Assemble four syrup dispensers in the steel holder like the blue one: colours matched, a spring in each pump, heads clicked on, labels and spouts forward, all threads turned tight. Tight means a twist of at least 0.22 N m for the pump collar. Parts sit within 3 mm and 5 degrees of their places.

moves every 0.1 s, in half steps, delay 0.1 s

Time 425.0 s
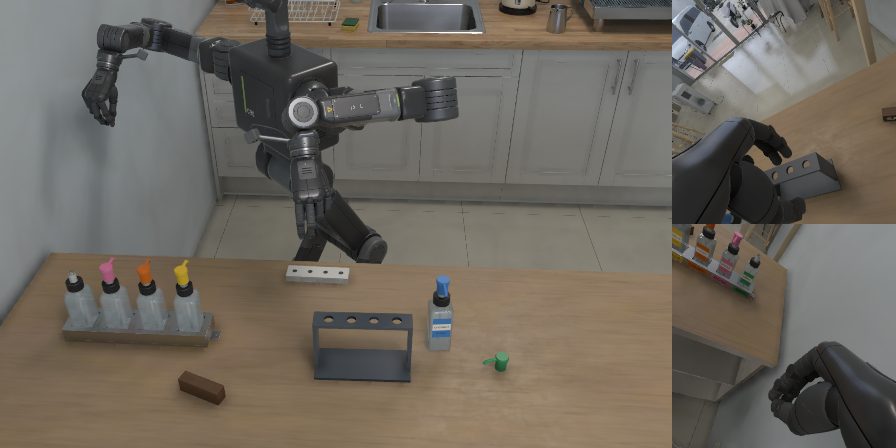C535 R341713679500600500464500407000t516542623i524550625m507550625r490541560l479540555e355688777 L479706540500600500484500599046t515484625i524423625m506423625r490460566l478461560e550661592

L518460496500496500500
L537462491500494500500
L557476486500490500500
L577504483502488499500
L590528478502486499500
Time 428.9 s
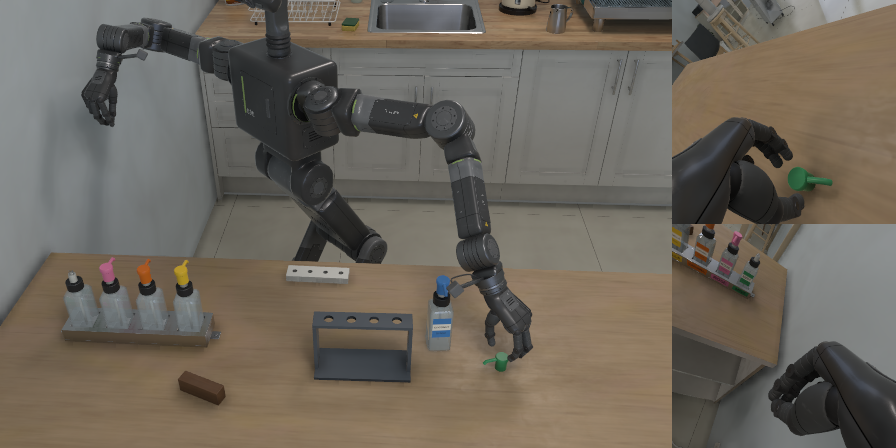C535 R340713680500600500464500407000t516542623i524550625m507550625r490541560l479540555e355688777 L585773516498600502429497571037t515479625i524427625m506427625r490460566l478461560e560681598

L496524501t500495500i500504500m500505500
L496516501t500495500i500504500m500505500
L498506501t500495500i500504500m500505500
Lt500495500i500504500m500505500
L497498499t500498500i500504500m501505500
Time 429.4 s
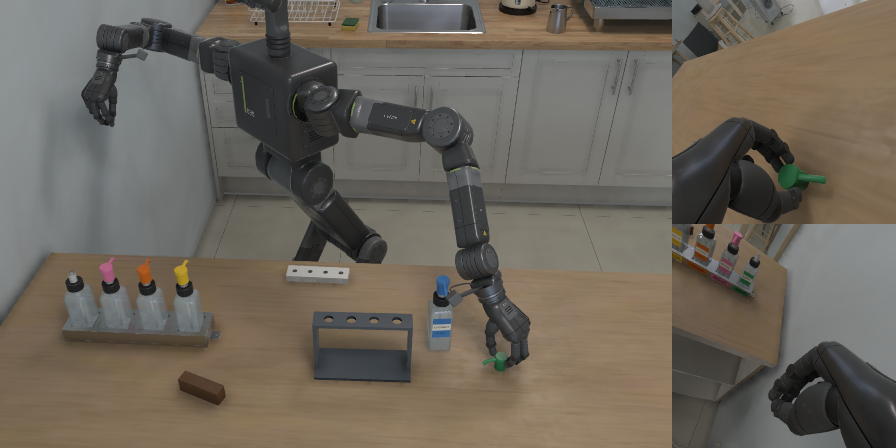C535 R340713679500600500464500407000t516542623i524550625m507550625r490541560l479540555e355688777 L585778516498600502429497571024t515473625i524433625m506434626r490460566l478461560e559683596

Lt500500499i500505500m501500499
Lt500494499i500501500m500502499
Lt501485496i499503499m499505498r500500497l501500498
Lt502482495i499504498m499508497l501500497
Lt502485496i499506498r500500497
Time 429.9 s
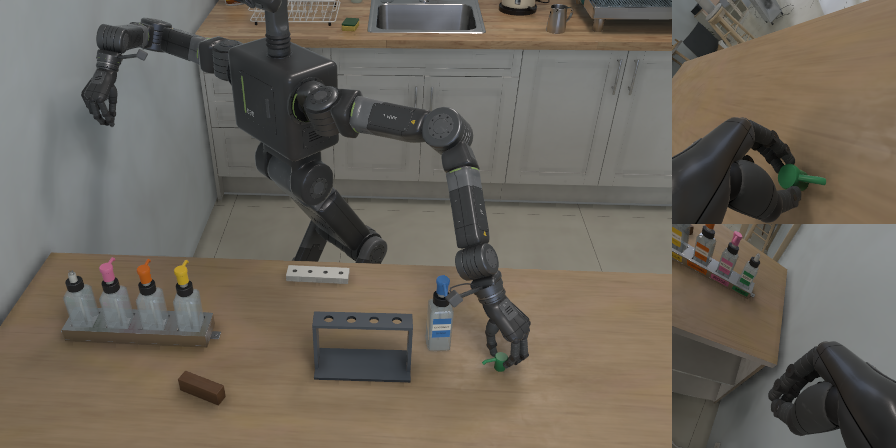C535 R340713679500600500464500407000t516542623i524550625m507550625r490541560l479540555e355688777 L585778515498600502429497571021t515471624i524434625m506435626r490460565l479461559e559683595

Li499507498m500509497r500500497l501500497
Lt501486496r500500497
Lm500508497r500500497l501500498
Lr500500497l500500498
hold
L496494501r500499497l500500498
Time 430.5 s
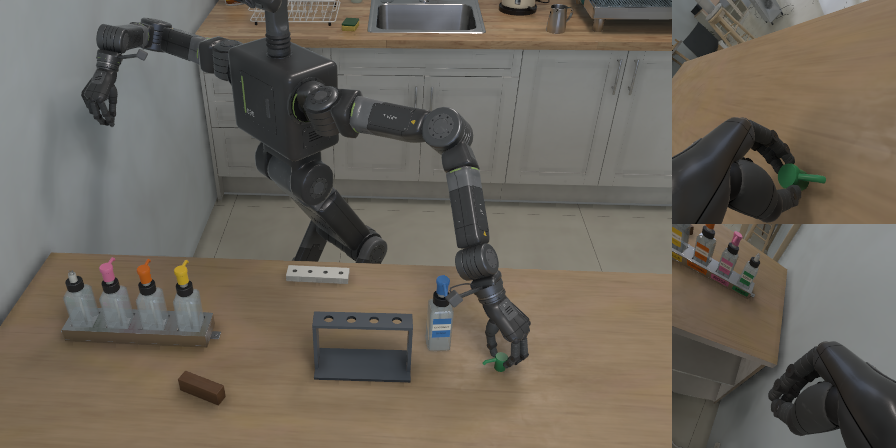C535 R340713679500600500464500407000t516542623i524550625m507550625r490541560l479540555e355688777 L585778515498600502429497571021t516470624i524434625m506436625r490460560l479461555e559683595

L496470501
L498442501r500499498l500499498e517486530
L496412501
L488390502500502500500
L478376504500504500500t500485496i499508498m500509497r500499499l500499499
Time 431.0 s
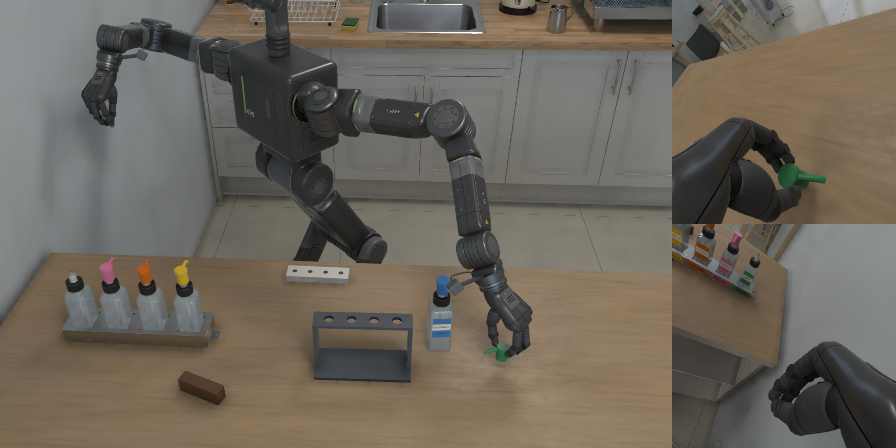C535 R340713679500600500464500407000t516542623i524550625m507550625r490541560l479540555e355688777 L584764516498600502429497571021t516470624i524434625m506436625r490459557l478460552e563677603

L468378505501506502500t501483495i499509498
L453386506501510502500t501481494i499509497m500510496r500498499l500499499
L437394508499514503500t502480493i499509497m500511495
L414418510499520503500
L397438514498524501500m499511496
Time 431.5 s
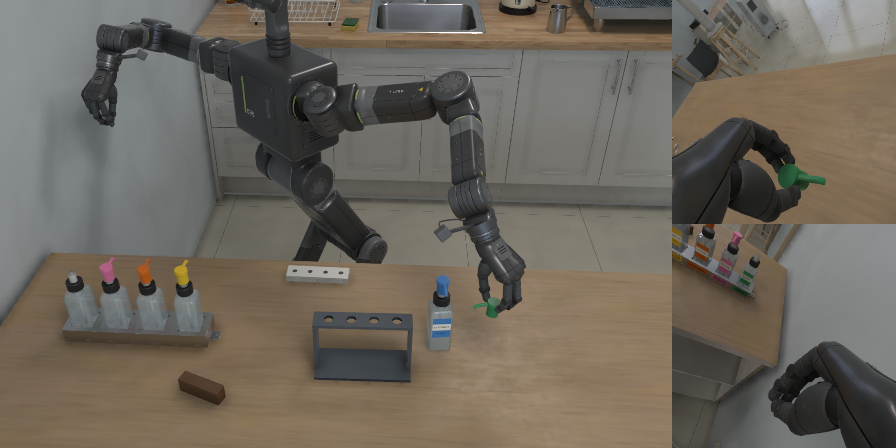C535 R340713679500600500464500407000t516542623i524550625m507550625r490541560l479540555e355688777 L575737517497600502435497576020t515470624i524435625m506436625r490457556l478458551e564668612

L384458514498526501500
L380474516499526503500
L374488516499528504500e503502501
L374496516498530505500
L372498517498530505500
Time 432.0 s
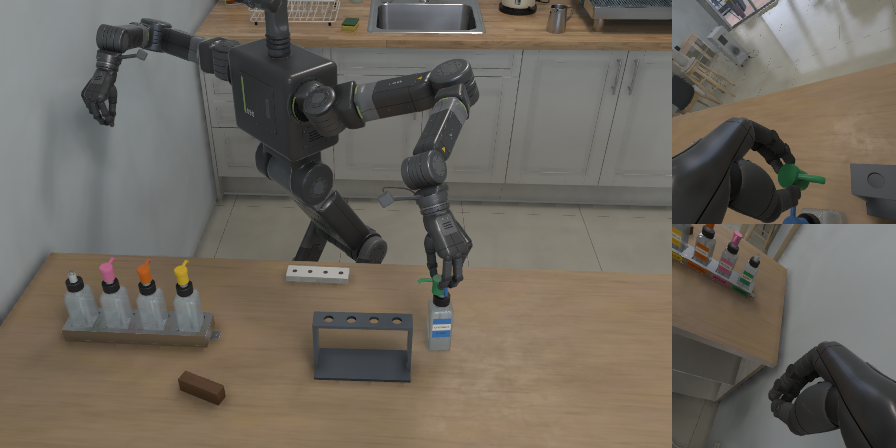C535 R340713680500600500464500407000t516542623i524550625m507550625r490541560l479540555e355688777 L541727522496600501457498590020t515470624i524435625m506436625r490457556l478458551e564665615

L370498517499530503500
L368496518499528503500
L372496517499528504500
L372498517499530504500
L368498516499530504500
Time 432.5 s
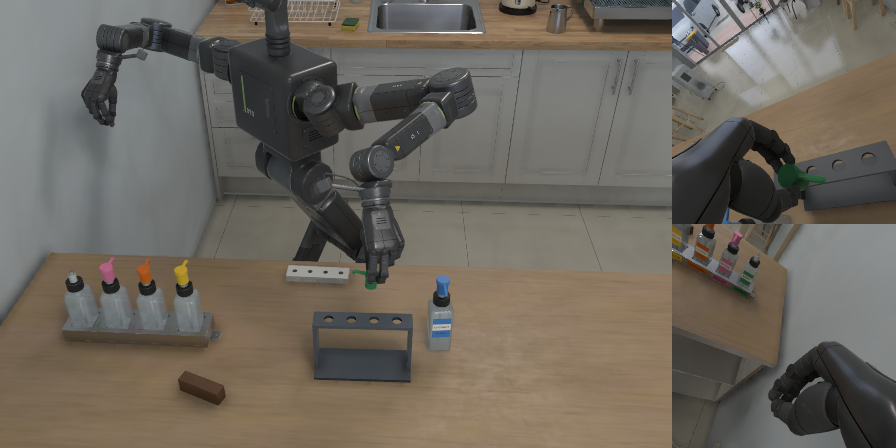C535 R340713680500600500464500407000t516542623i524550625m507550625r490541560l479540555e355688777 L508726527493600501482498598020t515470624i524435625m506436625r490457556l478458551e561667605

L369498516499530503500
L369498516499530503500e465546428
L372498517499528504500
L372496517499528504500
L372498517501530504500
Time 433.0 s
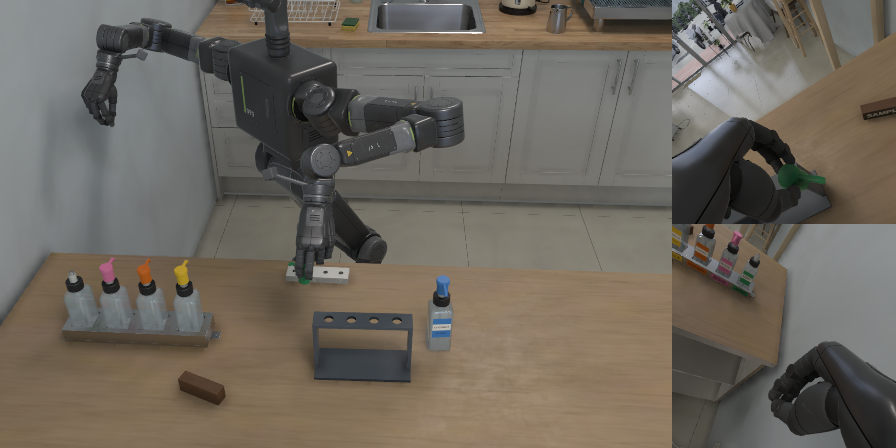C535 R340713680500600500464500407000t516542623i524550625m507550625r490541560l479540555e355688777 L473726531491600502509499600020t515470624i524435625m506436625r490457556l478458551e551679586

L370498517501530504500
L374498516499528504500
L374496516499528504500
L372496517501530504500
L372496517499530504500e389550453
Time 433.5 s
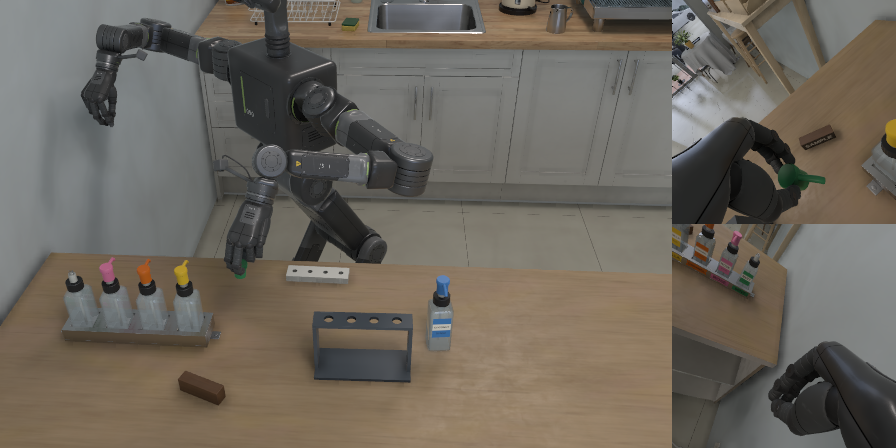C535 R340713679500600500464500407000t516542623i524550625m507550625r490541560l479540555e355688777 L442725535489599505533499594020t515470624i524435625m506436625r490457556l478458551e532694570

L372498517499528503500
L373496519499528504500
L371498519501530504500
L373496519501530504500
L375496518501528504500
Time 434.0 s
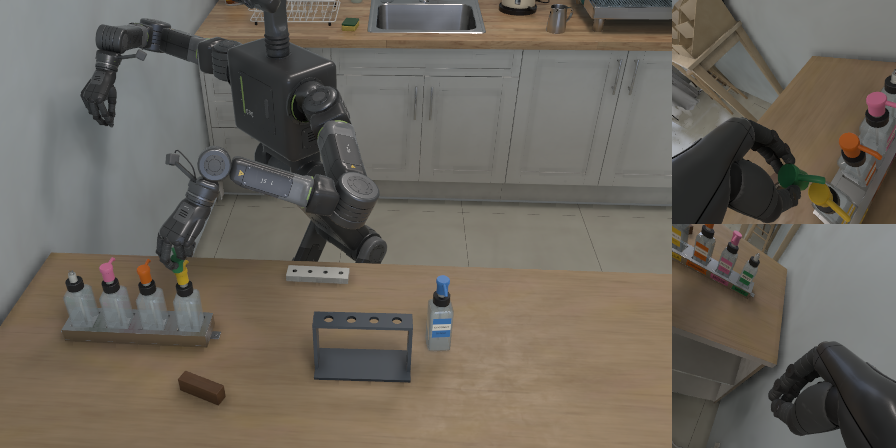C535 R340713679500600500464500407000t516542623i524550625m507550625r490541560l479540555e355688777 L408725540488599509558499582020t515470624i524435625m506436625r490457556l478458551e502706561

L375498518499528504500
L374496516499528504500
L376496515501528504500
L376496517502528506500
L383498517502528506500
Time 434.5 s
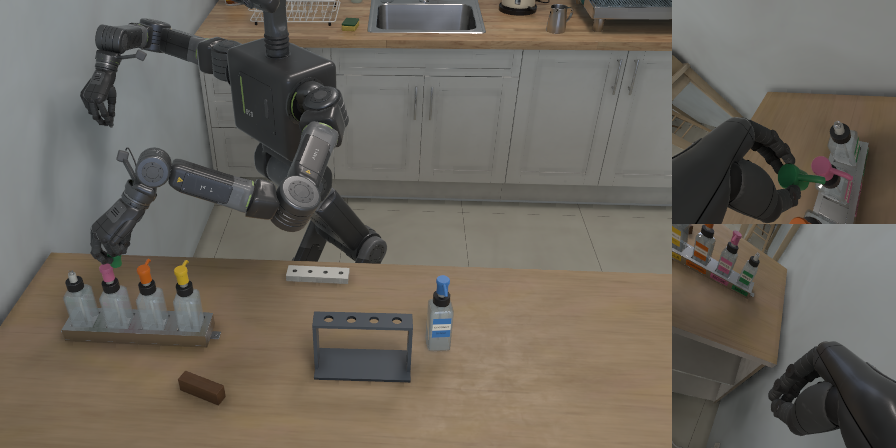C535 R340713679500600500464500407000t516542623i524550625m507550625r490541560l479540555e355688777 L370724546489598514579500561020t515470624i524435625m506436625r490457556l478458551e464706565

L398500513501524504500
L422506509499518504500
L453518504499510503500
L477528500501506502500
L493520498
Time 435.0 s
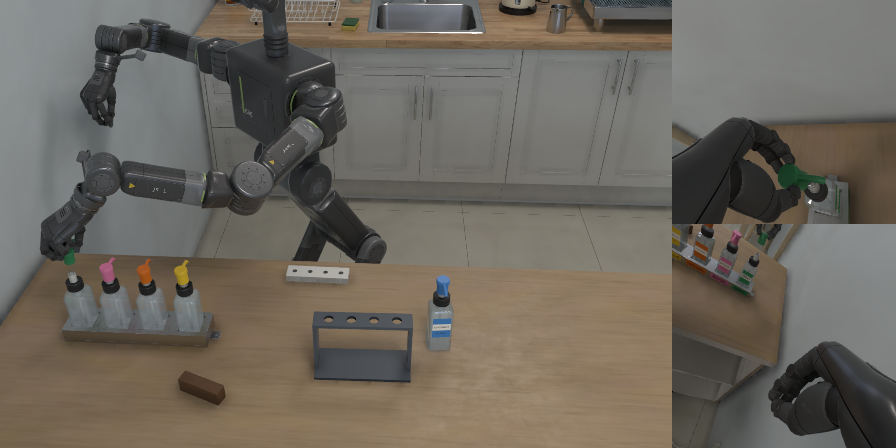C535 R339714680500600500464500407000t516542623i524550625m507550625r490541560l479540555e355688777 L348727549491598517588500547020t515470624i524435625m506436625r490457556l478458551e447703573

hold
hold
hold
hold
Lt502481494i498510497r499500500
L506498498
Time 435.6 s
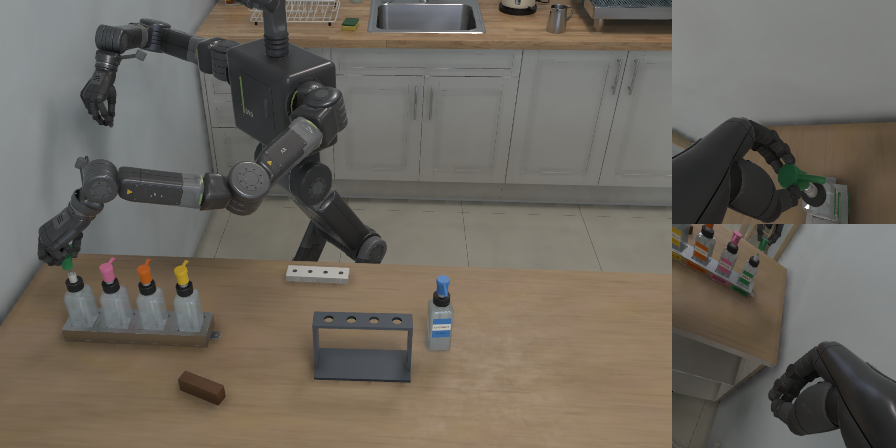C535 R340713680500600500464500407000t516542623i524550625m507550625r490541560l479540555e355688777 L347729549490598517589501546020t515470624i524435625m506436625r490457556l478458551e446703573

L510498498
hold
hold
hold
L503510501499498503500
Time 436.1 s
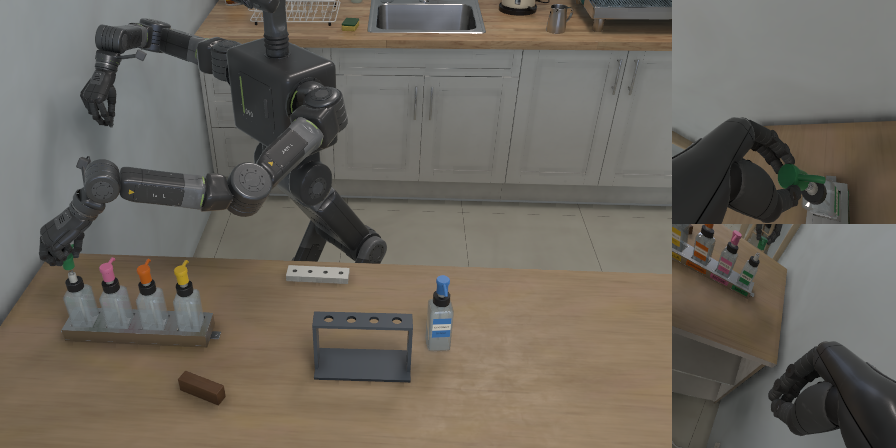C535 R340713680500600500464500407000t516542623i524550625m507550625r490541560l479540555e355688777 L348729549490598517589501546020t515470624i523435625m506436625r490457556l478458551e447704572

L504520505495498504500e514512493
L506524504
L504518501
L502514499
L502508499
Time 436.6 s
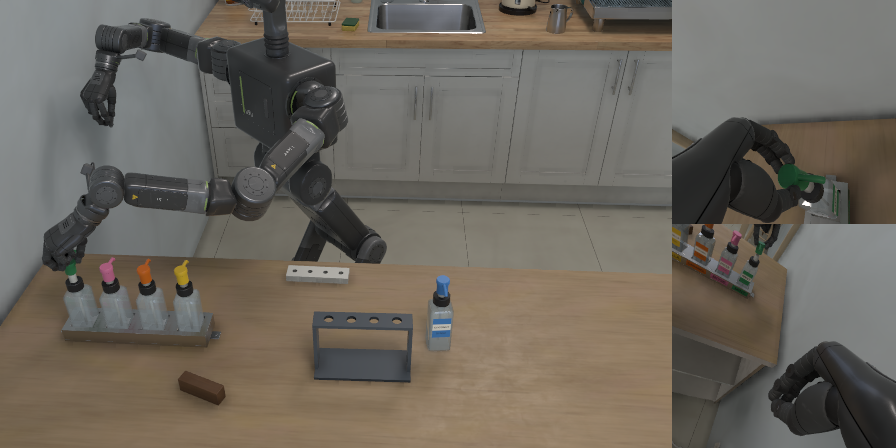C535 R340713679500600500464500407000t516542623i524550625m507550625r490541560l479540555e355688777 L348734549488598515588503547020t515470624i523435625m506436625r490457556l478458551e450706572

L499502504
L498498507497500499500
L495498510488500490500
L493500511475500479500
L495500508478500480500
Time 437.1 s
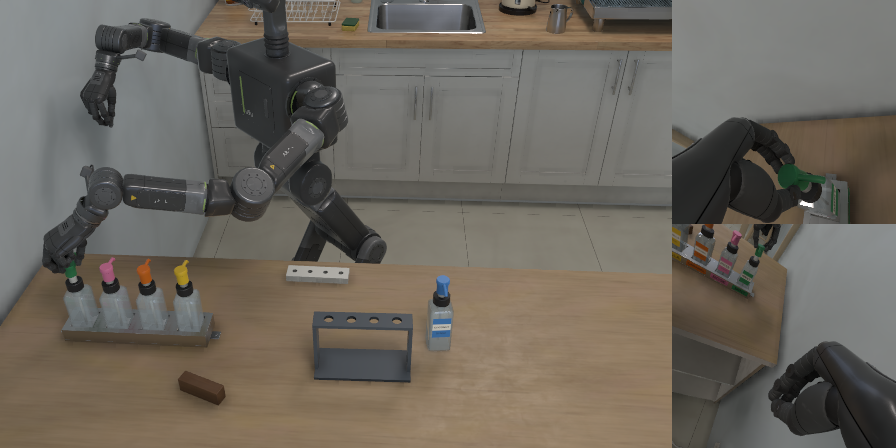C535 R340713679500600500464500407000t516542623i524550625m507550625r490541560l479540555e355688777 L348735550491599512588502547020t515470624i523435625m506436625r490457556l478458551e448706573

L499502504485500488500
L504504499494500494500
L504502499
hold
hold
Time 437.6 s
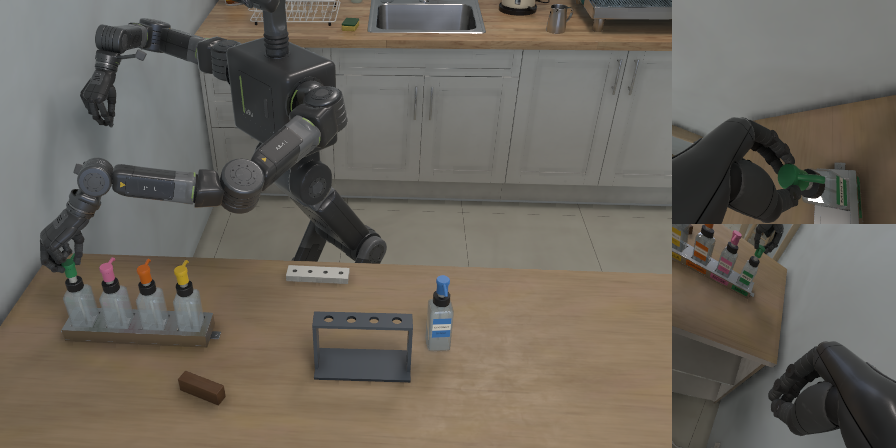C535 R340713680500600500464500407000t516542623i524550625m507550625r490541560l479540555e355688777 L347736551502600500589498546020t515470624i523435625m506436625r490457556l478458551e444703575

L504506501t501480494i499511497m500512495
L504512501t501479494
L504514501t501478493
L506514498
L506514498
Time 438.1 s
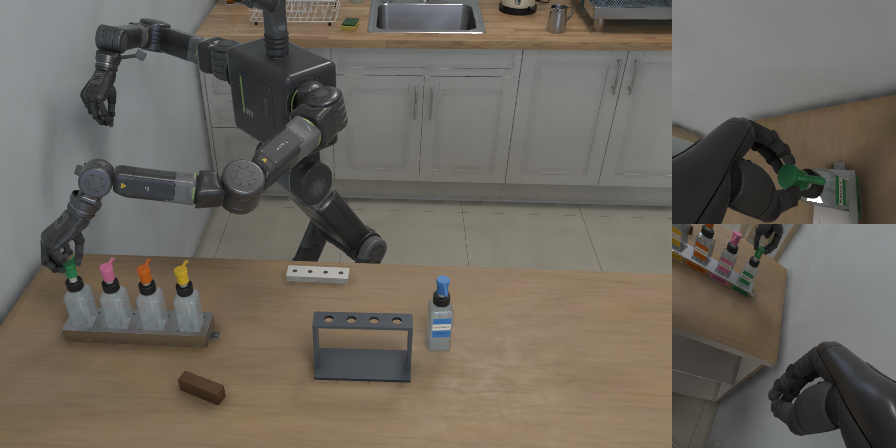C535 R340713680500600500464500407000t516542623i524550625m507550625r490541560l479540555e355688777 L347736551502600499589499546020t515471624i524436625m506436625r490457556l478458551e444704575

L504512499
L504504499
L504498499
hold
hold
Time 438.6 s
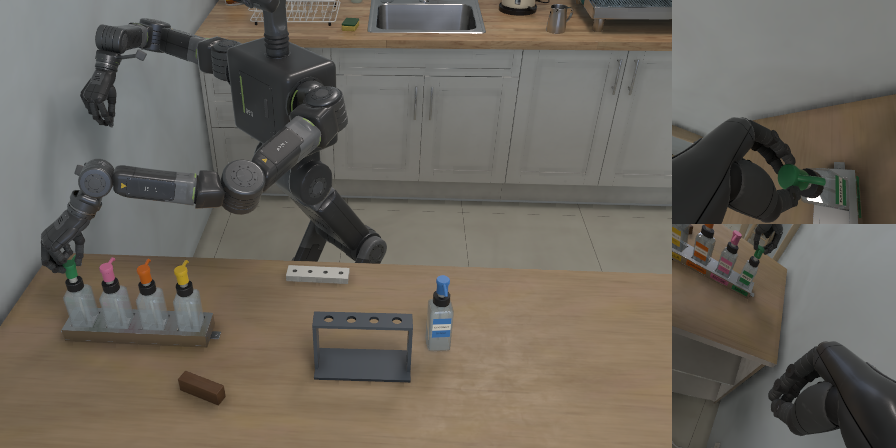C535 R340713680500600500464500407000t516542623i524550625m507550625r490541560l479540555e355688777 L347736551502600500589499547020t515471624i524436625m506436625r490457556l478458551e444704575

L504498499
hold
Lt503477492
L502500499500496500500
L502498499500492500500
hold
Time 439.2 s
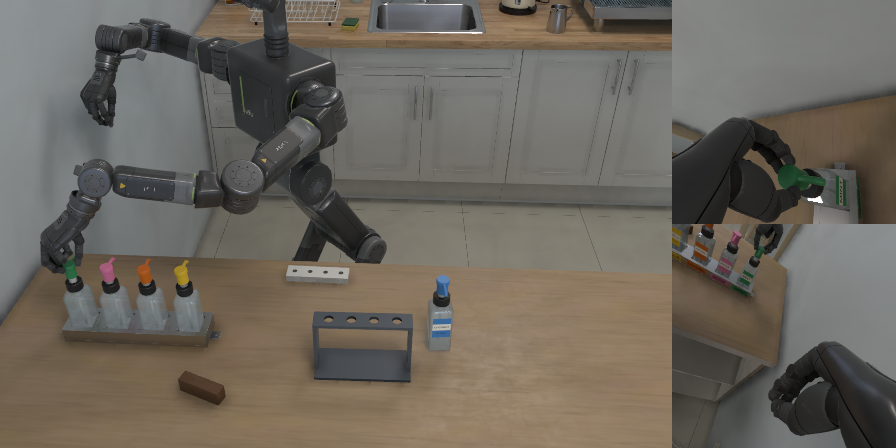C535 R340713680500600500464500407000t516542623i524550625m507550625r490541560l479540555e355688777 L347736551502600500587498549020t515471624i524436625m506436625r490457556l478458551e444703575

L504498501500496500500
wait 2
Lt502483495i498508497m500509496
Lt501494499i499503499m500503499
Lt500501500i500499500m500499500
Lt500501500i500499500m500499500
Lt500501500i500498500m500498500
Lt500502500i500498500m500498500
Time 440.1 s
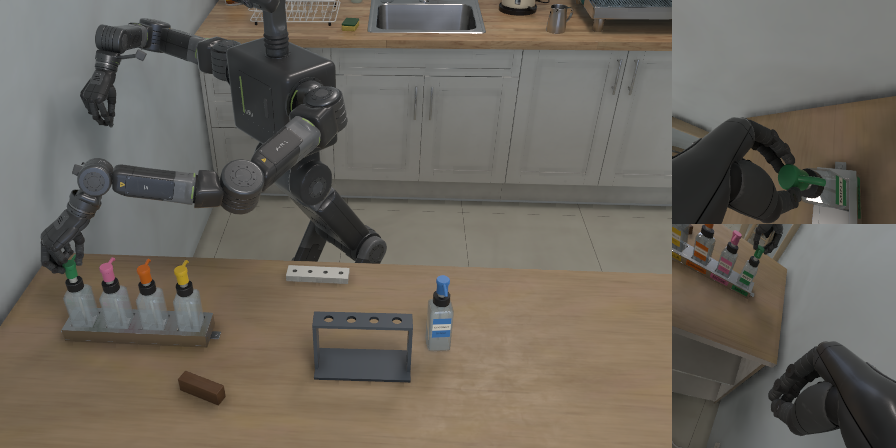C535 R340713680500600500464500407000t516542623i524550625m507550625r490541560l479540555e355688777 L347736551502600500586498550024t515473625i524434625m506434625r490457556l478458551e444704575

Li500497500m500498500
Li500498500
Lt500501500i500500501m500499500r500501504l500501503
L503490501m500499500
L503484501501500502500i500501500r500502507l501502506
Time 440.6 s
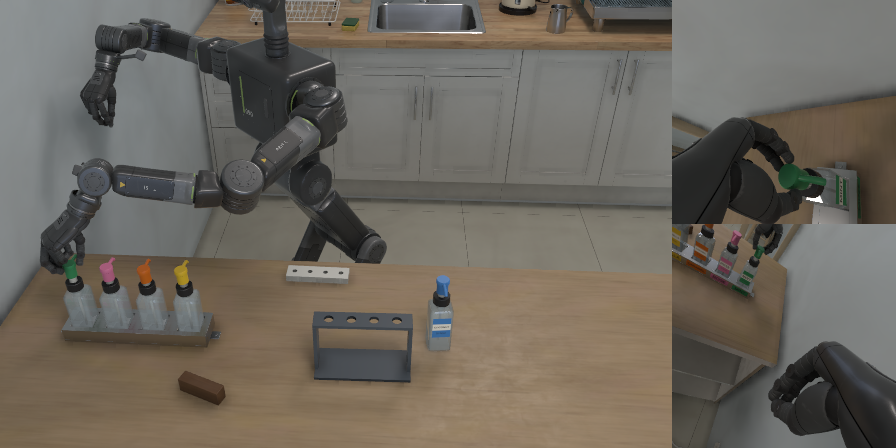C535 R340713680500600500464500407000t516542623i524550625m507550625r490541560l479540555e355688777 L347736551502600500586498550028t515475625i524431626m506432625r490458558l478459552e444704575

L502478499499500504500l501501504
L504476499r500499503l500500503
L504482499i500499500r500500502l500500502
Lr500500502
Lr500501503
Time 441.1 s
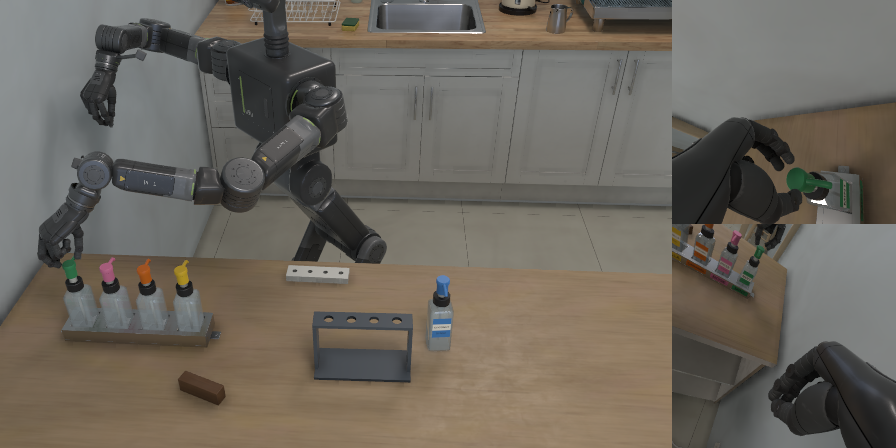C535 R340713680500600500464500407000t516542623i524550625m507550625r490541560l479540555e355688777 L347732551500600500586500550028t515475625i524432625m506432625r490459564l478460558e444702574

Lr500501501l501500501
Lt500496500i500502500m500503500r500501501
Lt500494500i500505500m500505500
L506498498t500494500m500505500
L507498495t500495500i500505500m500506500
L506498494t500495500i500505500m500506500
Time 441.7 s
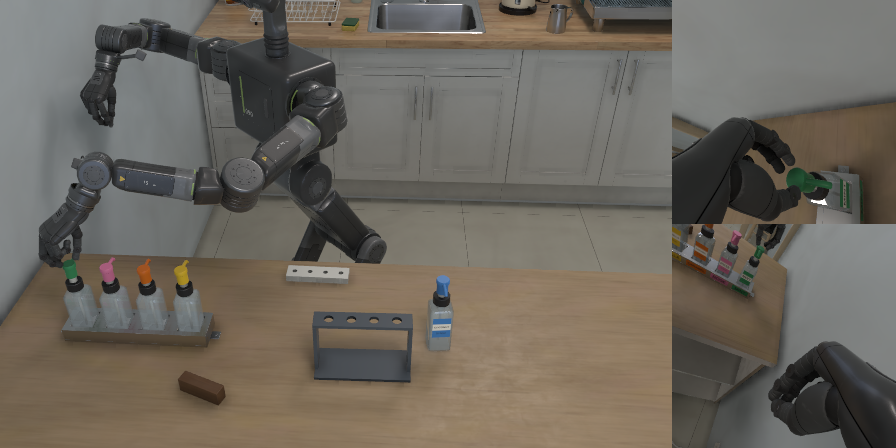C535 R340713680500600500464500407000t516542623i524550625m507550625r490541560l479540555e355688777 L347732551500600500586500550019t515470625i524435625m506436626r490460566l479460559e444702574

L507498495t500495500i500505500m500506500
L505498496t500495500i500505500m500506500
Lt500495500i500505500m500506500
L504498499t500494500i500505500m500506500
L504496501501502502500t500494500i500505500
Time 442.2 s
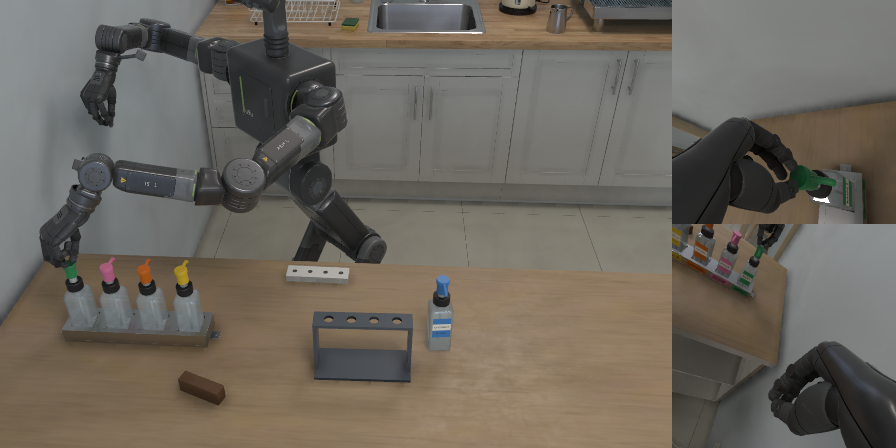C535 R340713680500600500464500407000t516542623i524550625m507550625r490541560l479540555e355688777 L348732550500600500586500550004t515463625i524443625m506445626r490460566l479460559e444702574

Li500505500
L504498499t501494498i499503499m500503498r500500499
Lt501487495i498505497m499507496r500500497l500500498
L502502499i498504498
L503504501t500496499i500501500m500503499r500500497l501500497
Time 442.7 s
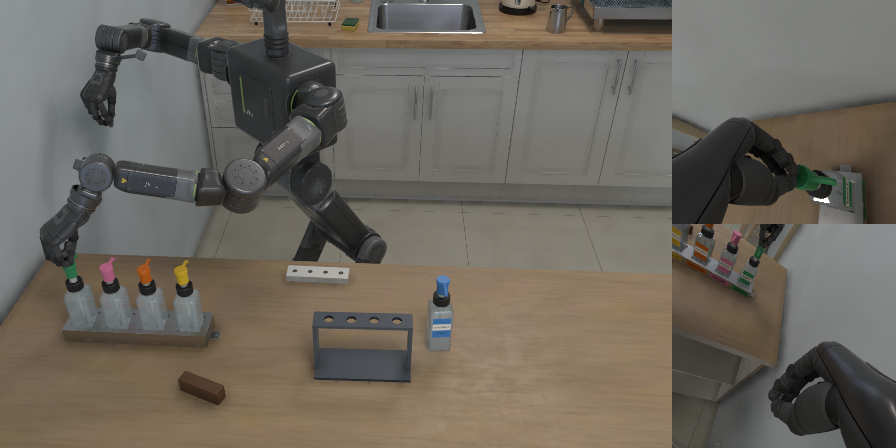C535 R340713680500600500464500407000t516542623i524550625m507550625r490541560l479540555e355688777 L348732550500600500587500550000t515457624i524448625m506449625r490460565l479460559e445702574

L504510501r500500497
L506512498l500499498
L505518496t501493497i499503499m499504498r500499498
L505524496t501486494i498506497m499507496
L505532496t502480491i498509496m499510494r500499498l500500498
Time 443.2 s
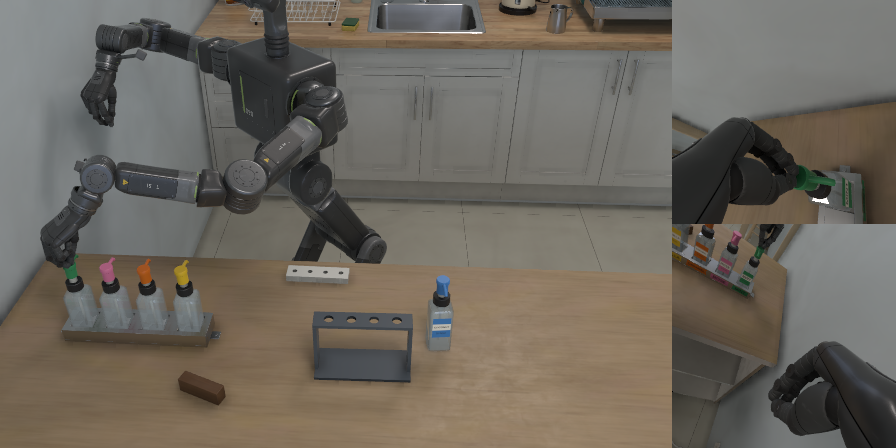C535 R340713680500600500464500407000t516542623i524550625m507550625r490541560l479540555e355688777 L348733550499600500587501550000t515457624i524448625m506449626r490460561l478460555e445703574

L507536495r500499497l500499498
L506534494m499509495
L505538496r500499498l500499498
L505538496r500499498
L505536496
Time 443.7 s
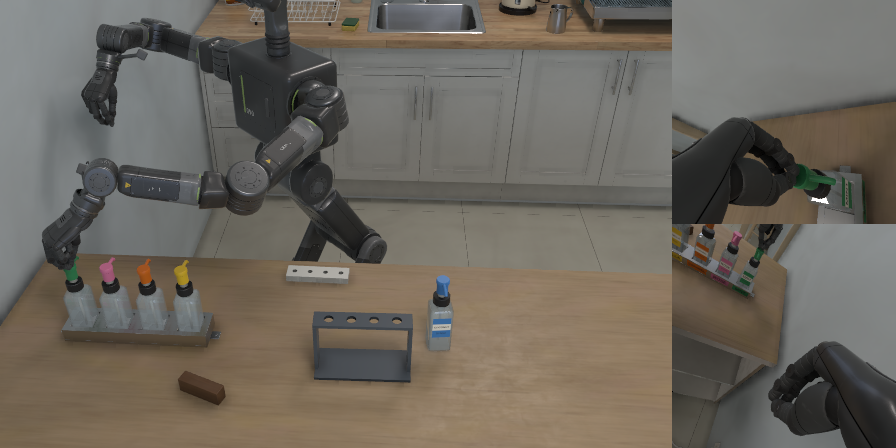C535 R340713680500600500464500407000t516542623i524550625m507550625r490541560l479540555e355688777 L348734549497600499587503550000t516455623i524449625m507450625r490459558l478458552e446704574

L503526497r500499499
L503516497
L502504499
L503492501
L503484501
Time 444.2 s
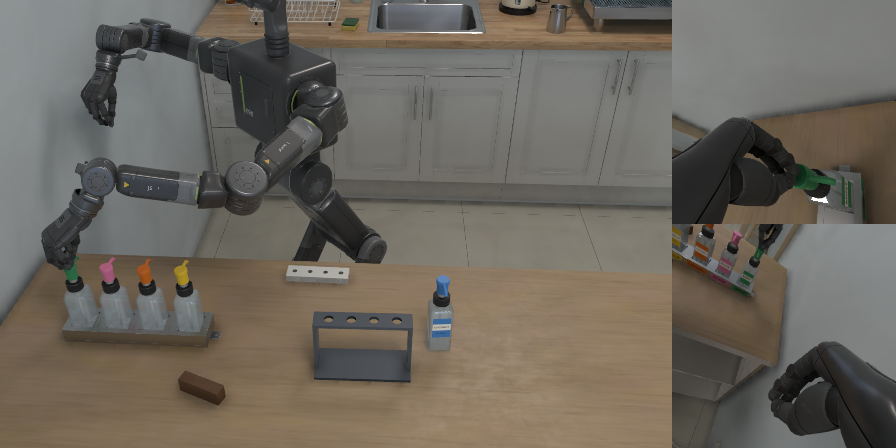C535 R340713680500600500464500407000t516542623i524550625m507550625r490541560l479540555e355688777 L348734550499600500587501550000t516455623i524449625m506450625r490457556l478458551e445704574

L503480501
L503484501i497508497
hold
hold
hold
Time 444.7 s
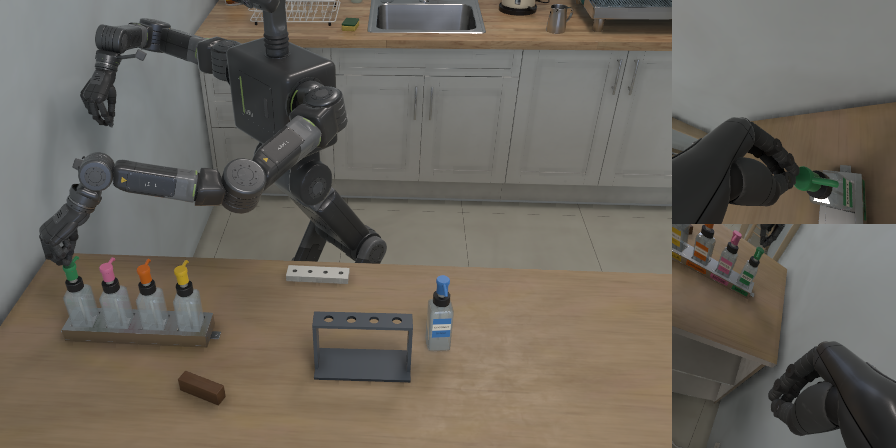C535 R340713680500600500464500407000t516542623i524550625m507550625r490541560l479540555e355688777 L348731550500600500587500550000t516454623i524449625m506450625r490457556l478458551e445702574

L504474501t502483493i498508497m499508496
Rt500494501i501506501m500507501r500500501l500500501 L508450499t501495497i499499499m500498499r500500502l501501501e501470496
Rt500479502i502519502m501523502r500500502l500500502 L523438500t500519502i501482502m500480502r500502506l501502505
Rt500469501i501529502m500528501 L544444499t500535501i501469501m501469501r500502505l501502507
Rt500474500i499526499m500525499r500500502l500500502 L575452496t499535501m499474501r500502507
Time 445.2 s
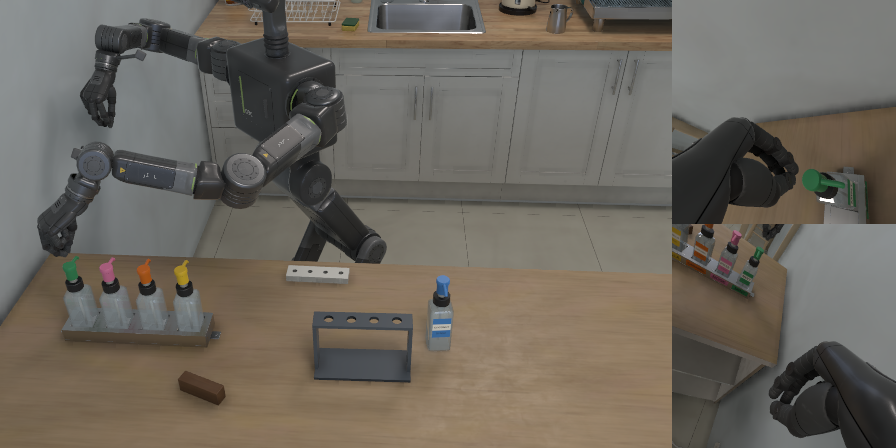C535 R339713680500600500464500407007t516535624i525557626m507558626r490541561l478540556e355688777 L349724550500600500587500550000t516456623i524444625m507445625r490458559l478459553e446698573

Ri498517498m499515499r500500502l500500502 L600460494i499483498m499482499l500501504
Rt499495499r500500502 L614464493m499493499r500500502l500500502
Rr500500502 L619462495t500502500i499498499r500500501l500500501
Rl500500501 L624462495r500500501
Rr500499501 L624462495501502497500e604492477
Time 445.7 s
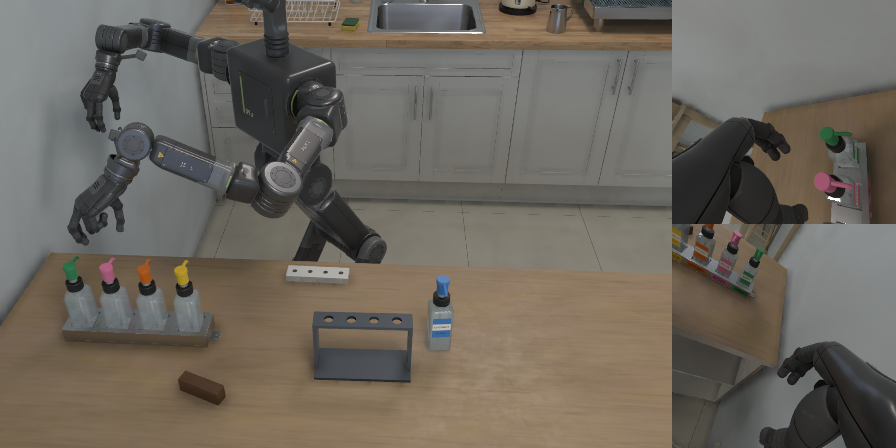C535 R340713679500600500464500407059t515510624i524584625m506584626r490541564l478540558e355688777 L374713548499600499587501550060t515491624i524416625m506416625r490460565l479461560e467699563

Rr500499501 L620462497e603488484
Rl501499501 L614464497
L595478497
L573494497
L548516497
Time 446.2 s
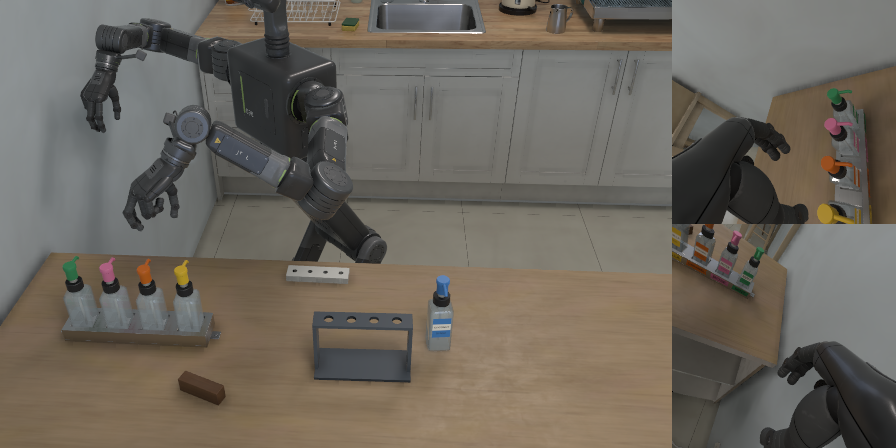C535 R340713679500600500464500407059t515510624i524584625m506584626r490540566l479539560e355688777 L406704547500600499587501549060t515491624i524416625m506416625r490460566l479461560e496697559

L527526499
L513520500
hold
hold
hold
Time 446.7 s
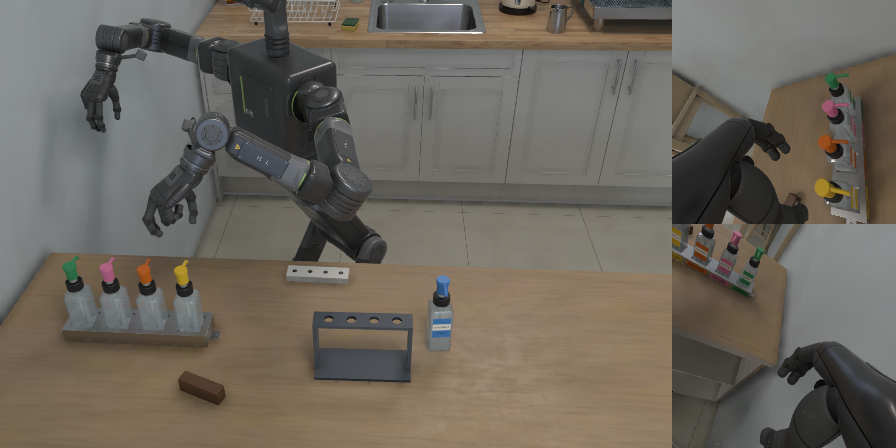C535 R340713679500600500464500407059t515510624i524584625m506584626r490540566l479539560e355688777 L411708547500600500587500549060t515491624i524416625m506416625r490460566l479461560e501698560

hold
hold
R504496501 L498500501
R505496502
hold
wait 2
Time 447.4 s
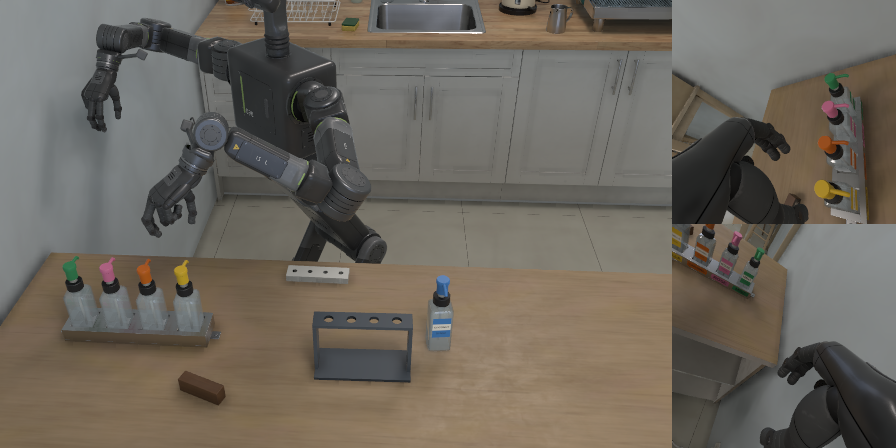C535 R340713680500600500464500407059t515510624i524584625m506584626r490540566l479539560e355688777 L411708547500600500587500549060t515491624i524416625m506416625r490460566l479461560e500698560

hold
hold
hold
hold
hold
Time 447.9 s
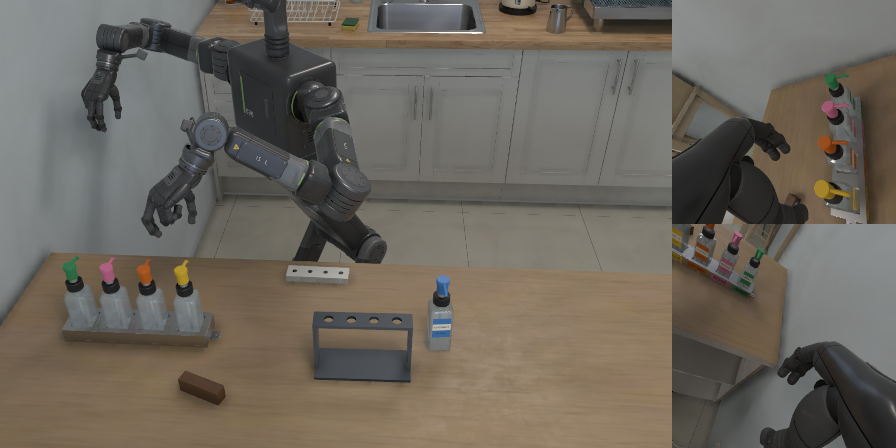C535 R340713680500600500464500407059t515510624i524584625m506584626r490540566l479539560e355688777 L411708547500600500587500549060t515491624i524416625m506416625r490460566l479461560e500699560

hold
hold
hold
hold
hold
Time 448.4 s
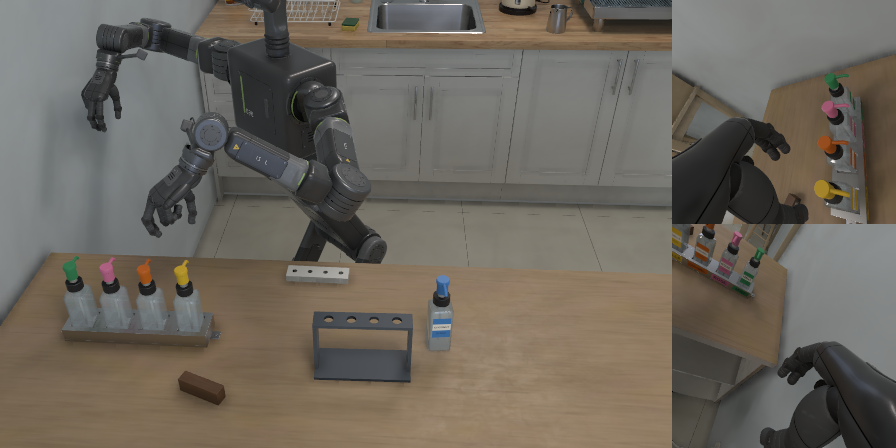C535 R340713680500600500464500407059t515510624i524584625m506584626r490540566l479539560e355688777 L411708547500600500587500549060t515491624i524416625m506416625r490460566l479461560e500699560

done
